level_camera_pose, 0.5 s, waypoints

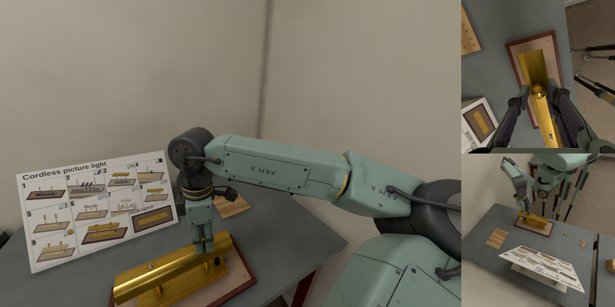R -68 355 265, 0 100 0, 21 0 -98, 32. Base. Camera 518, 0 41 91, 100 0 0
R483589316500600500521500402032 B500500500

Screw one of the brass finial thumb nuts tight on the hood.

R483589316500600500595500469032
